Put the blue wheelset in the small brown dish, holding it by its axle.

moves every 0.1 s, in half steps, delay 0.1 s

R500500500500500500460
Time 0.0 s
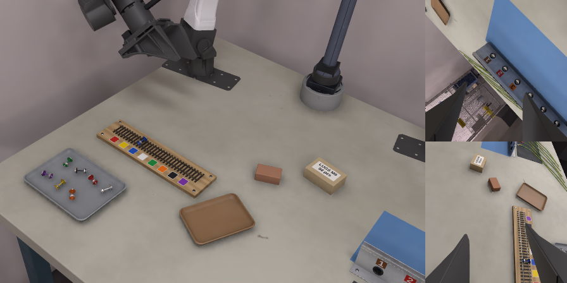C541 R497644477555557439461453421075 L617657395428559462569554452075

R496522504501492516460
R490558512504478540460
R482588516509464563467
R475612515511450582500
R467620512512442595500
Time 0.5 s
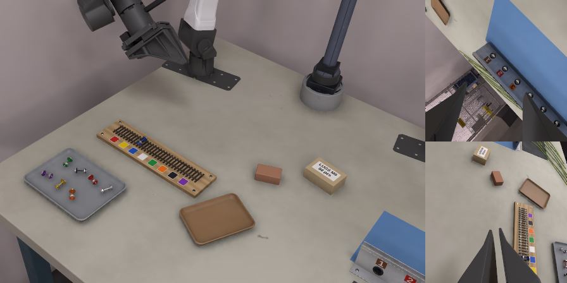C541 R496649477553563443471450418010 L617657395428559463569554452075

R454620507512440601500
R436612496509442606500
R421600486506446609500
R409586470502450610500
R400570457498454612500
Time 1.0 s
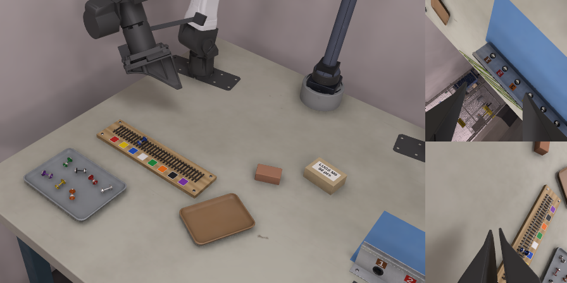C541 R492665477533586461523453415010 L617657395428559463569554452075

R393550441493458613500
R388532427489462614500
R393510412484466614500
R403492399479470613500
R421480398475474602500
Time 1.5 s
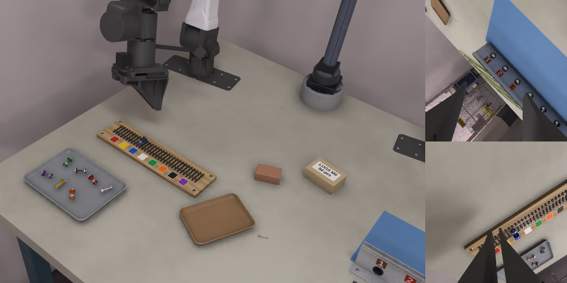C541 R480673468493592461563474427010 L617657395428559463569554452075

R442476403474480590500
R461490424479484571500
R476512451488490552500
R485524475495494535500
R488524490499498523500
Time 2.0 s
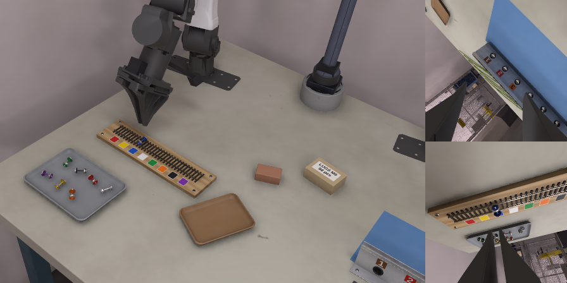C541 R475672455465579449579496439010 L617657395428559463569554452075

R489520497
hold
hold
R499510493500496503500
R505516485497490500500
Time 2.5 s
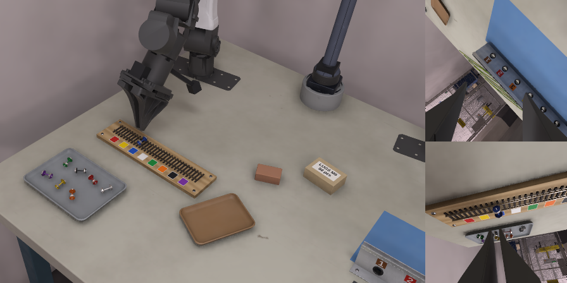C541 R474674454460576449579501439010 L617657395428559462569554452075

R509524486497486497500
R512534489
R513538496499488496500
R513536502502490496500
R508528503
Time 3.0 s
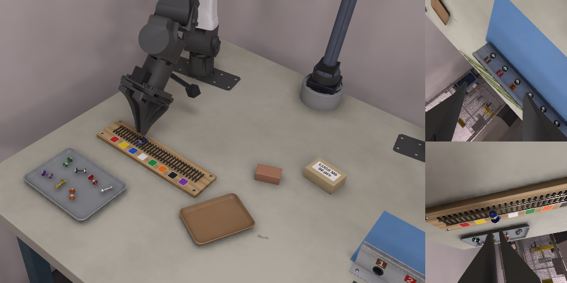C541 R475676453462576446581499442010 L617657395428559463569554452075

hold
hold
hold
hold
hold
R496510498501502501500
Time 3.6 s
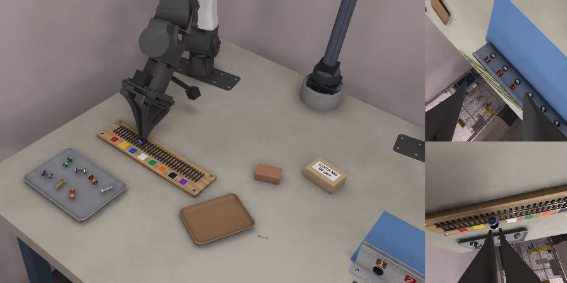C541 R475678453464576446582499443010 L617657395428559463569554452075

R492510494501508501500
R489510494
R490510493
R490508493
R492504491499506501500
R492502491
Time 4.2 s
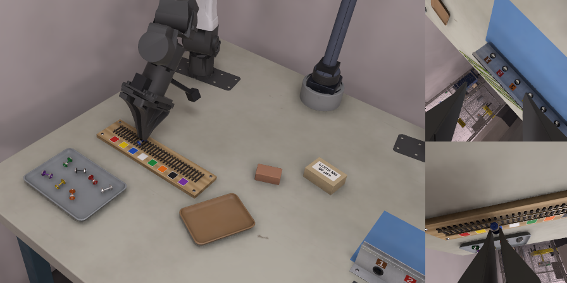C541 R475679453463577448582500442010 L617657395428559463569554452075

R493502493
hold
hold
hold
R495500494499504501496
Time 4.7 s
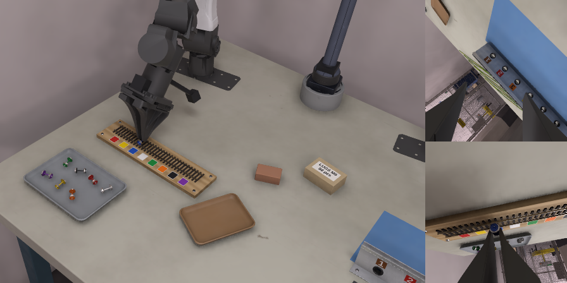C541 R475680453463577448581500441010 L617657395428559463569554452075

hold
hold
hold
hold
hold
R500490503503502500500
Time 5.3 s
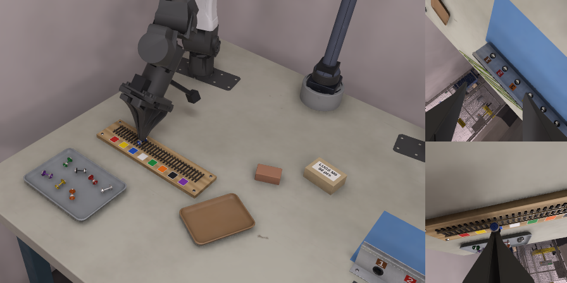C541 R475680453463577448581499441002 L617657395428559463569554452075

R504476507504500499500
R503458503500500500500
R499444496497500500500
R499442493
hold
R499468493496500501500
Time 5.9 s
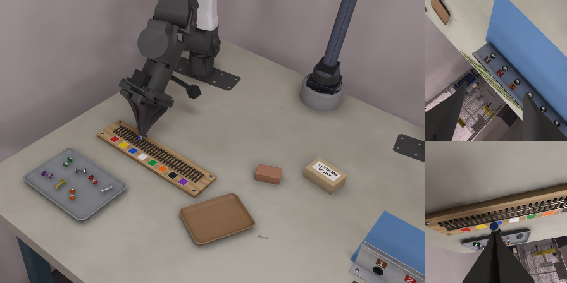C541 R475676453463577448581500441002 L617657395428559463569554452075

hold
hold
hold
hold
R512486481501496499500
R528486463504490499500
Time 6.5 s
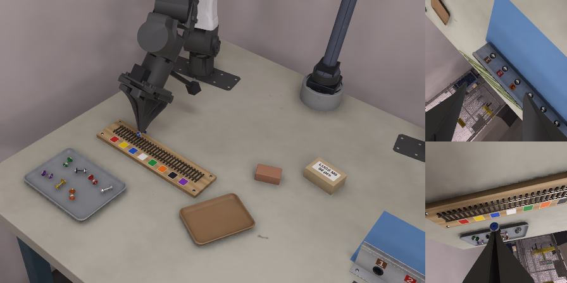C541 R475674453463577448581499441002 L617657395428559462569554452075

R549476429504476499500
R568470398504464499500
R580470378503456500500
R588470371501450501500
R594474366499444501500
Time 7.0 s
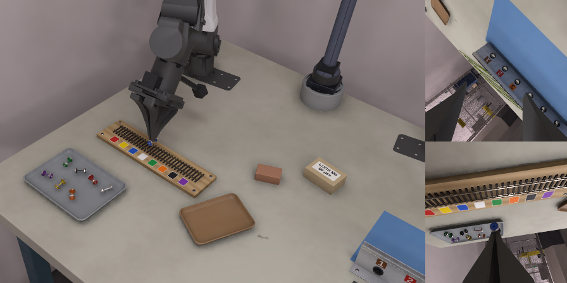C541 R483670440470577443588499453002 L617657395428559463569554452075

R599480363497442503500
R606488365494438503500
R612496368490438504500
R617510371490438504500
R617524377487440504500
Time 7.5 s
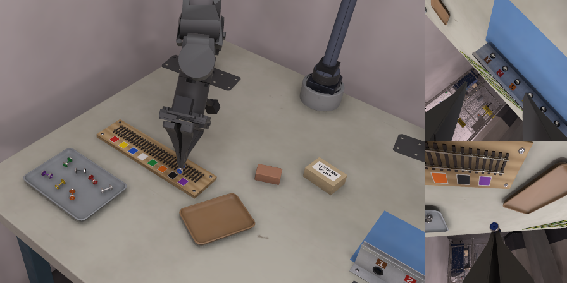C541 R499667418487575435598500481002 L617657395428559462569554452075

R607538389489448502500
R591552410490456501500
R567568446496468501500
R545578477501478501500
R527570494504486502500
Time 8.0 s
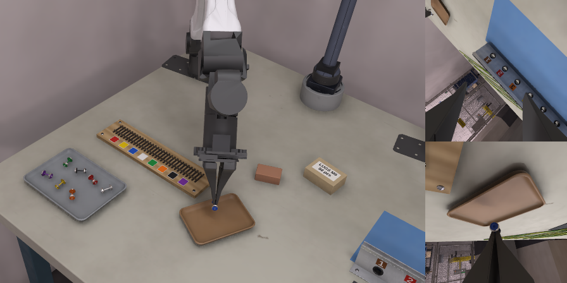C541 R514675405503574433600501505002 L617657395428559462569554452075

R517558501
R511550506
R510542507506494500500
hold
R508526503
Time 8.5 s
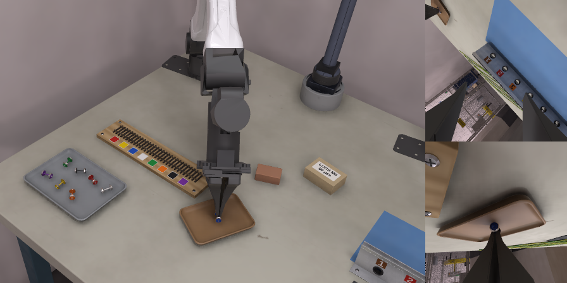C541 R515681404504575434600502508002 L617657395428559462569554452075

hold
hold
R510526505503496500533
hold
hold
hold
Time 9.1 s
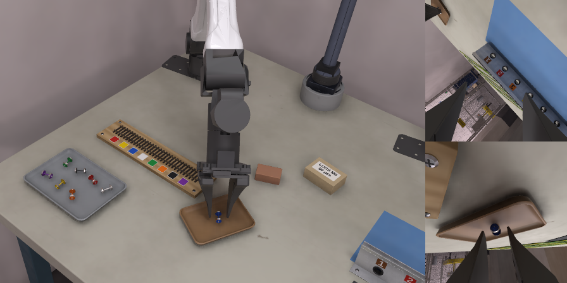C541 R515682404504575434600502509035 L617657395428559463569554452075

R505504511506498500500
R498472521510500502500
R495432530510502502500
R493386534506502500500
R495352535497502500500
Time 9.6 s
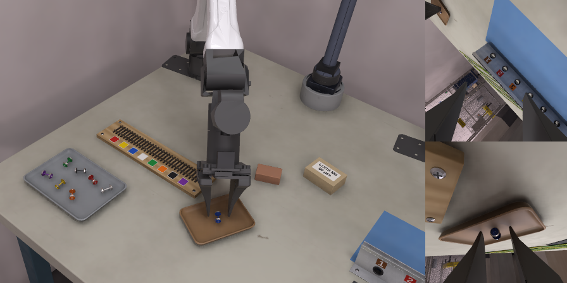C541 R515682407504577437600502509035 L617657395428559462569554452075

R496344539
R496374542
R496424542
hold
hold
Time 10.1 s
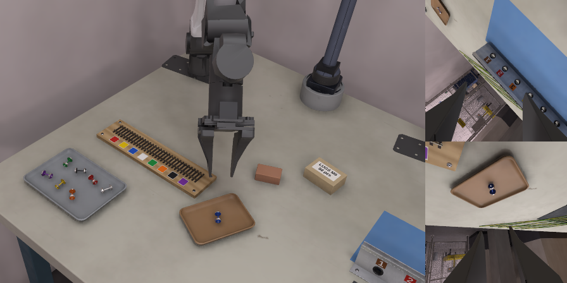C541 R515660411504573432600502508035 L617657395428559462569554452075

hold
hold
hold
hold
hold
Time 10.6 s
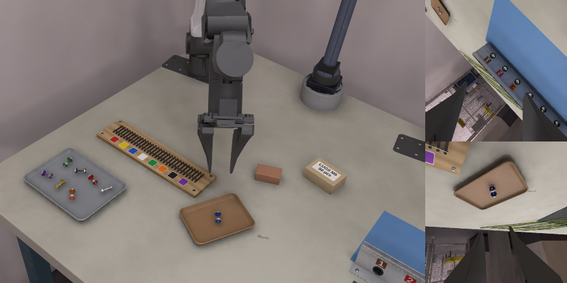C541 R514661412504574433600502508035 L617657395428559462569554452075

hold
hold
hold
hold
hold
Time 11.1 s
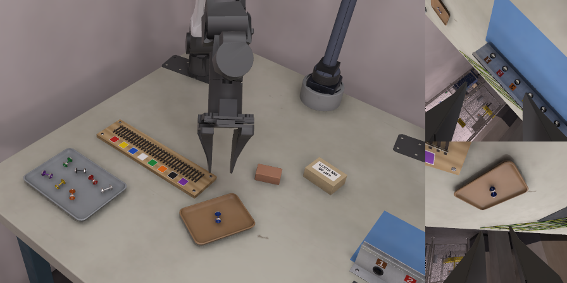C541 R514661412504575433600502508035 L617657395428559462569554452075

done
